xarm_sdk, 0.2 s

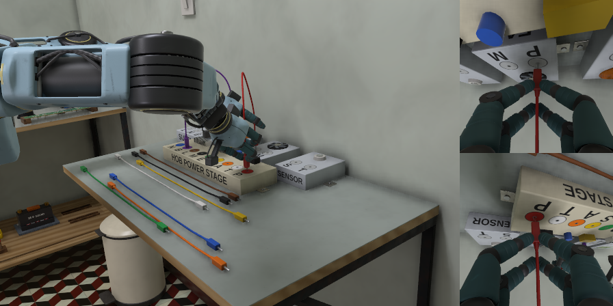R 581 -161 892, 69 28 -67, -35 94 3, 4, tips 19 -10 129, 19 10 130, -19 4 128, -19 -5 128. L 704 -46 893, 73 -21 -65, 26 97 -2, 4, tips 19 11 129, 19 -9 130, -19 -5 130, -19 4 130. Base. Camera -4 -941 1199, 54 78 -30, 81 -58 -7
right.set_servo_cartesian([580.9, -161.4, 892.2, 177.1, 48.0, -162.0])
right.set_gripper_position(32)
right.move_thumb(18.6, -10.2, 129.2)
right.move_index(18.6, 10.1, 130.5)
right.move_middle(-18.6, 4.3, 128.2)
right.move_ring(-18.6, -4.8, 128.1)
left.set_servo_cartesian([703.9, -45.6, 892.8, -177.9, 49.8, 166.6])
left.set_gripper_position(32)
left.move_thumb(19.0, 11.2, 129.2)
left.move_index(18.6, -9.3, 130.4)
left.move_middle(-18.6, -4.9, 129.8)
left.move_ring(-18.6, 4.0, 130.2)
base.move(0.0, 0.0, 0.0)

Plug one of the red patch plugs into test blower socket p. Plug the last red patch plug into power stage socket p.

right.set_servo_cartesian([581.3, -161.4, 891.5, 177.0, 47.9, -162.0])
right.set_gripper_position(0)
right.move_thumb(18.6, 17.8, 111.2)
right.move_index(18.6, -33.9, 91.5)
right.move_middle(-18.6, -31.6, 94.6)
right.move_ring(-18.6, 31.5, 95.6)
left.set_servo_cartesian([704.4, -45.8, 892.1, -178.0, 49.7, 166.6])
left.set_gripper_position(0)
left.move_thumb(18.5, -17.3, 111.7)
left.move_index(19.6, 33.7, 91.4)
left.move_middle(-18.6, 35.4, 92.2)
left.move_ring(-18.6, -36.3, 90.7)
base.move(-0.1, 0.1, 0.0)
